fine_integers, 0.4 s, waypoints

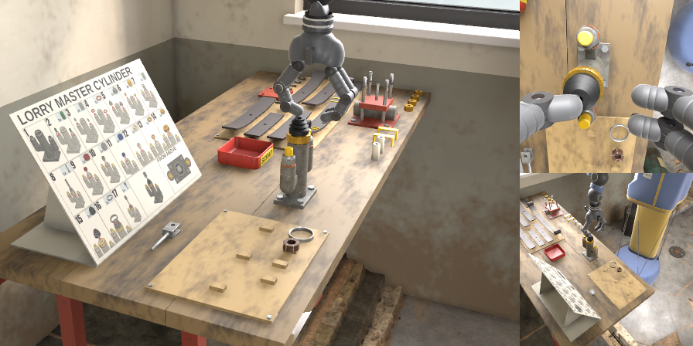R 697 -157 187, 0 -2 -100, -93 36 0, 42, tips 0 -33 160, 15 31 160, -15 31 161. Base. Camera 775 1106 629, 2 -91 -41, -100 -3 2
69683,-15700,18720,17761,-25774,192,4217,0,-3331,16042,1517,3130,16019,-1517,3142,16051,0,0,0

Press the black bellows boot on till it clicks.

69673,-15754,18076,17755,-25767,176,4183,0,-3293,15926,1517,3141,16010,-1517,3159,16035,3,-5,-1
